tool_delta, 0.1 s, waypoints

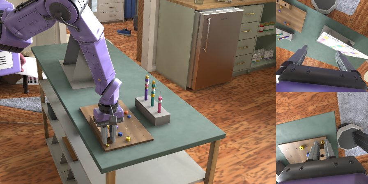R -82 671 956, 0 100 0, -91 0 -42, 20. L -221 319 1485, 0 100 1, -63 0 77, 94. Base. Camera 721, 2 45 89, 100 -4 0

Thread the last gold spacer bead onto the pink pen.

R500500518500500500500 L500500500500500500500 B500501500
